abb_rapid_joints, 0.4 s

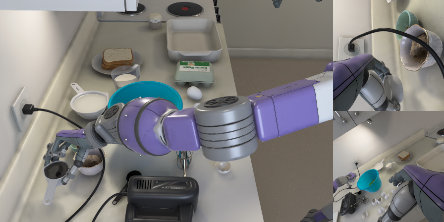R joints 78 63 -26 135 -76 73 -93, 324 -81 1284, -27 78 -57, 96 15 -24, 96, tips 15 -12 123, 21 106 124, 4 106 125, -13 107 122. L joints 106 71 -119 75 -152 36 -148, 534 617 989, 6 72 -69, -100 8 0, 56, tips 15 -10 124, 24 -80 125, 7 -82 125, -10 -42 56. Torso joints 504. Camera -75 879 1659, 53 -57 -62, -73 -68 0
T_ROB_R: MoveAbsJ [78.2,63.4,-25.6,135.5,-75.9,73.0,-92.7], vmax, fine, tool0;
T_ROB_R: g_MoveTo 96.0;
T_ROB_R: Set_thumb [15.0,-12.1,123.1];
T_ROB_R: Set_index [21.1,105.6,124.2];
T_ROB_R: Set_middle [4.0,106.3,125.3];
T_ROB_R: Set_ring [-12.5,106.7,121.6];
T_ROB_L: MoveAbsJ [106.1,70.7,-119.0,75.4,-151.7,36.2,-148.4], vmax, fine, tool0;
T_ROB_L: g_MoveTo 56.0;
T_ROB_L: Set_thumb [15.4,-9.6,124.3];
T_ROB_L: Set_index [24.2,-79.8,125.5];
T_ROB_L: Set_middle [6.6,-81.5,125.3];
T_ROB_L: Set_ring [-10.1,-42.5,55.8];
Set_torso [503.9];

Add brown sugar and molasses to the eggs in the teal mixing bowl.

T_ROB_R: MoveAbsJ [78.1,63.4,-25.6,135.5,-76.0,73.0,-92.7], vmax, fine, tool0;
T_ROB_R: Set_thumb [14.9,-12.0,123.1];
T_ROB_L: MoveAbsJ [116.5,75.2,-119.9,93.6,-150.0,53.8,-149.7], vmax, fine, tool0;
T_ROB_L: g_MoveTo 41.1;
T_ROB_L: Set_thumb [15.7,-21.4,124.0];
T_ROB_L: Set_index [23.6,-74.6,125.2];
T_ROB_L: Set_middle [6.3,-75.8,124.4];
T_ROB_L: Set_ring [-10.0,-42.5,55.8];
